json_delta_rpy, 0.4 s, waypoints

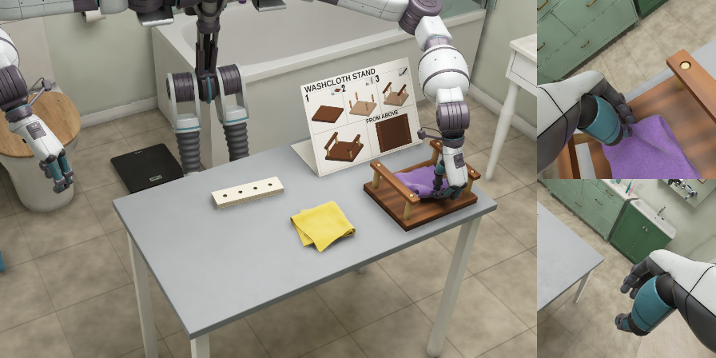R 579 -555 1118, 0 1 -100, 92 39 0, 41, tips 21 28 153, 34 89 154, 9 88 154. L 654 535 864, -34 -6 -94, -92 -19 35, 0, tips 18 -48 153, 33 -65 154, 8 -67 155. Base. Camera 1981 -495 2221, -72 26 -64, 32 95 2

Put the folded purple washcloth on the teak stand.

{"right": {"position": {"x": 0.0, "y": 0.1, "z": 0.1}, "thumb": {"thumb_x": 0.1, "thumb_y": 0.5, "thumb_z": 0.0}, "index": {"index_x": 0.0, "index_y": 0.2, "index_z": 0.1}, "middle": {"middle_x": -0.1, "middle_y": -0.3, "middle_z": 0.0}}, "left": {"position": {"x": 0.2, "y": 0.4, "z": 0.3}, "grip": 0.40, "thumb": {"thumb_x": 3.7, "thumb_y": 24.6, "thumb_z": 0.0}, "index": {"index_x": 0.7, "index_y": -27.6, "index_z": 0.1}, "middle": {"middle_x": 1.3, "middle_y": -24.8, "middle_z": -0.7}}, "base": {"forward": 0.1, "left": 0.1, "turn_left": 0.0}}
